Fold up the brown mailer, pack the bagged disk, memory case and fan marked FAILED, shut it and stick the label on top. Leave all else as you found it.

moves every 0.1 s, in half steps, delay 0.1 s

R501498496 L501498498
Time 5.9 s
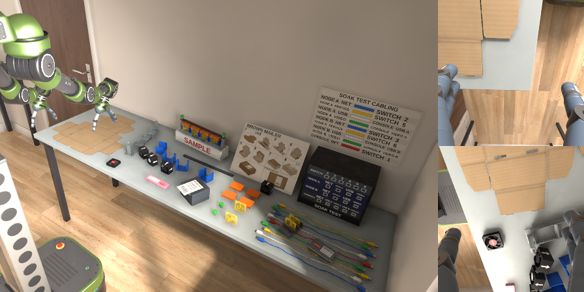C533 R347742670500600500556500583126t500425646i512574647m488574647e349663601 L238763706500600500444500417126t500575645i512426647m488426647e250686636

R530504497506518500500 L529496513514488496500
R578512497516544501500 L574492538534470492500
R624518493526570504500 L621482557551450485500
R649514480532586506500 L648470561557438478500
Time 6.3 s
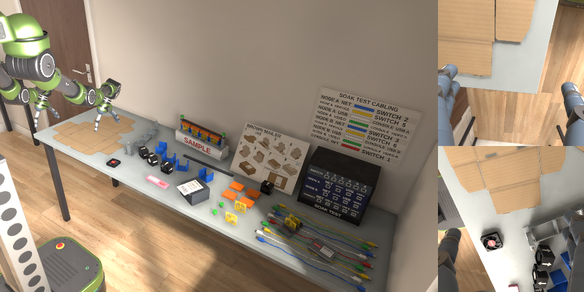C533 R356743671500600506569496572126t500425646i512574647m488574647e354668596 L246763711502599513454513412126t500575645i512426647m488426647e252688633

R656504463533592508500 L663458549553428471500
R651490447532594510500 L667446536547424462500
R641476431532594512500 L667438515535420456500
R629464417531594514500 L666432498524420449500
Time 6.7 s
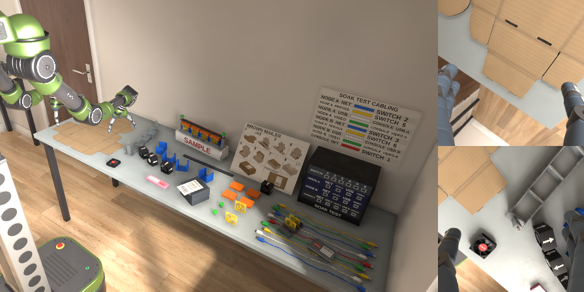C533 R377744666502598520593491535126t500425646i512574647m488574647e361679582 L268757718507592538488539409126t500575645i512426647m488426647e255690628

R617450401530592518500 L663428476511422445500
R605436386531592522500 L659424455502426442500
R590420375534590525500 L654422435489432442500
R572408365535588528500 L647420420478438443500
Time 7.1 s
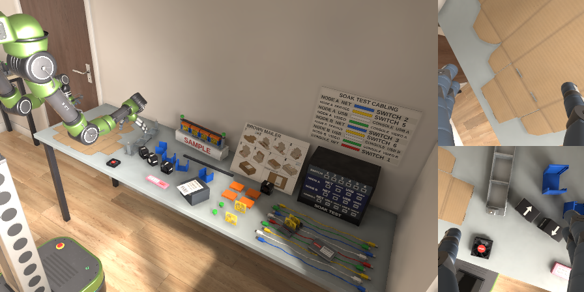C533 R397734649507593536598501479126t500425646i512574647m488574647e361692555 L296744714514586549542539418126t500575645i512426647m488426647e259694617

R549416385528570524500 L638420407469446444500
R526442424519544514500 L629422398463454444500
R511472466508520507500 L621420389458460447500
R503490490 L612422384452466451500
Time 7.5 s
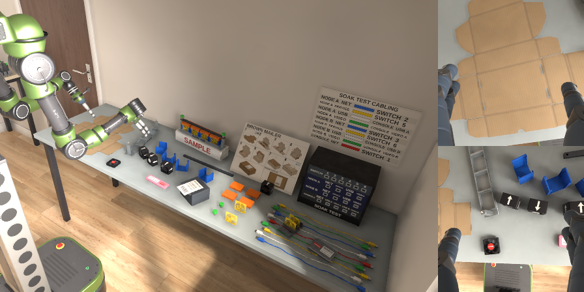C533 R403724636510589545586515452126t500425646i512574647m488574647e356696542 L315734701525588541568514428126t500575645i512426647m488426647e259695612

L587434402458476462500
L555456433470486474500
hold
hold
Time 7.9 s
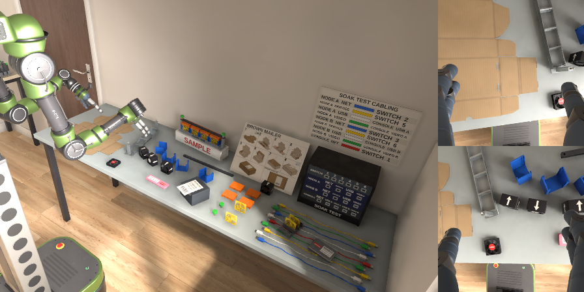C533 R403724635510589545586516451126t500425646i512574647m488574647e355697541 L328725687537589527577486438126t500575645i512426647m488426647e259697606

hold
hold
hold
B500503500
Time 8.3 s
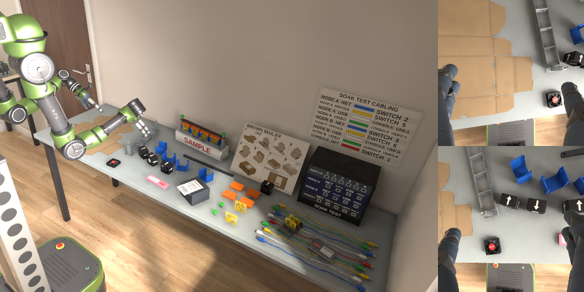C533 R403724635510589545586515451126t500425646i512574647m488574647e355697541 L329724686539589525577484439126t500575645i512426647m488426647e259697606

B502512501
B503524503
B505536504
B506546505
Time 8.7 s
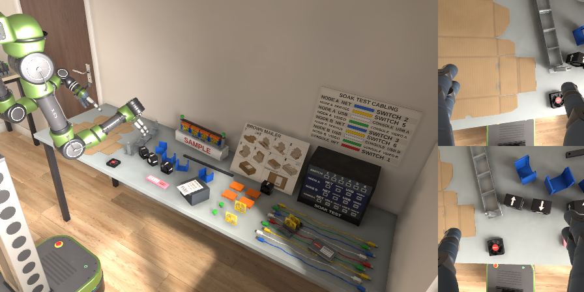C533 R400724639509589545586516451126t500425646i512574647m488574647e352697544 L325724689538589526578485439126t500575645i512426647m488426647e255697609

B508555506
B508561507
B508564507
B508565507
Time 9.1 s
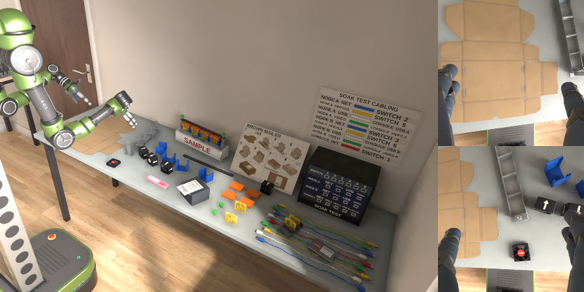C533 R379724658509589545587515453126t500425646i512574647m488574647e336697559 L303724707538589526579484440126t500575645i512426647m488426647e238697623

B509564507
B508560506
B507554506
B506546505
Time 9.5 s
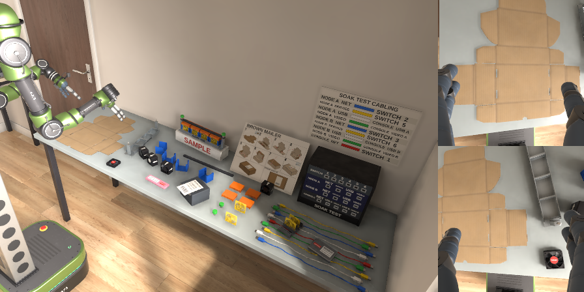C533 R355724678508589545588515454126t500425646i512574647m488574647e311697581 L278724726538589527580484442126t500575645i512426647m488426647e212697642

B505536504
B503524502
B502512501
hold
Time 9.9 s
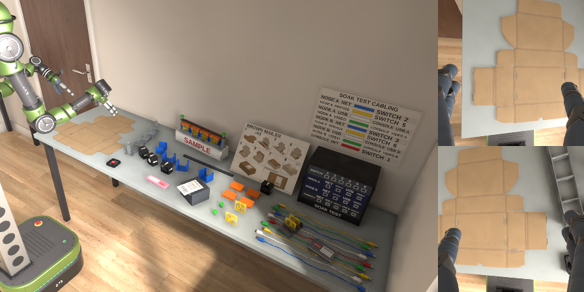C533 R345724687508589545588515455126t500425646i512574647m488574647e302697589 L268724734538589527580484443126t500575645i512426647m488426647e203697649

hold
hold
hold
hold
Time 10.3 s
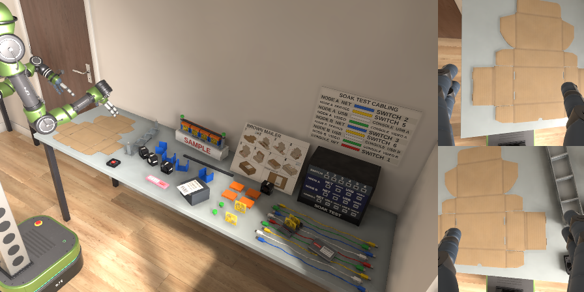C533 R347724686507589545588516455126t500425646i512574647m488574647e303697589 L270724732537589527580484443126t500575645i512426647m488426647e203697649

hold
R496504499 L496504499
R501518498e501518503 L501518498e501518503
R501538496e502536501 L501536496e501536503
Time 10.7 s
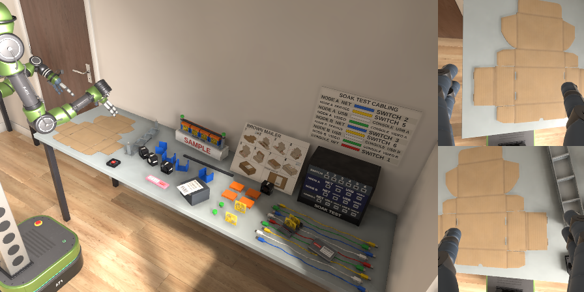C533 R346724686508589545588515455126t500425646i512574647m488574647e303697589 L269724733537589527580484443126t500575645i512426647m488426647e203697649

R501556496e502552501 L501556496e500552500
R501566498e500558500 L499566497e500558500
R498566499e500558500 L498566499e500558500
R498560499e500558500 L498560499e499558502
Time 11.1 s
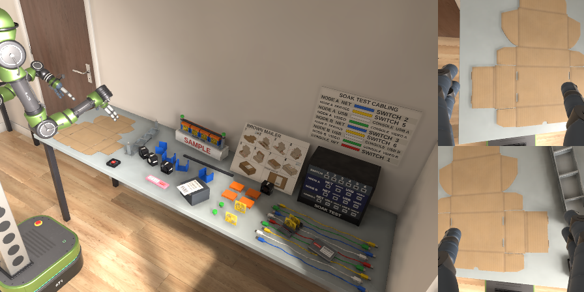C533 R346734686507589545588515455126t500425646i512574647m488574647e302705589 L269734733537589527580484443126t500575645i512426647m488426647e203705649

R499556497e501558503 L499556497e501558503
R499554497e501558503 L499554497e501558503
R499548497e503558503 L499548497e501558504
R499534497e503548503 L499534497e503548505
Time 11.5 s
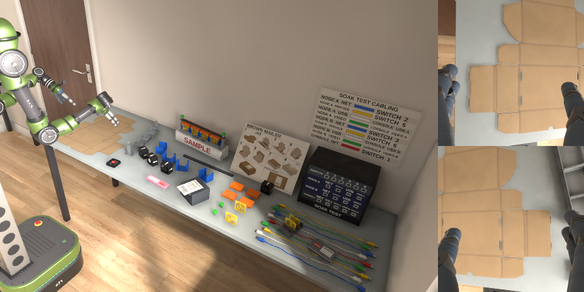C533 R346742686508589545588515455126t500425646i512574647m488574647e302712589 L269742733537589527580484443126t500575645i512426647m488426647e203712649

hold
hold
hold
hold
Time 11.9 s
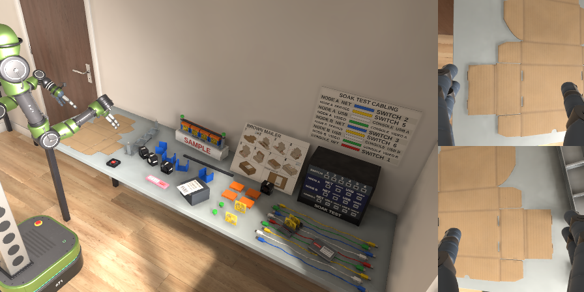C533 R346745686508589545588515455126t500425646i512574647m488574647e303718589 L269745733537589527580484443126t500575645i512426647m488426647e203718649

hold
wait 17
L538530487489498513500t500495500i500505500m500505500
L577562474481496528500t500488500i500512500m500512500
L612590464470494541500t500488500i500512500m500512500
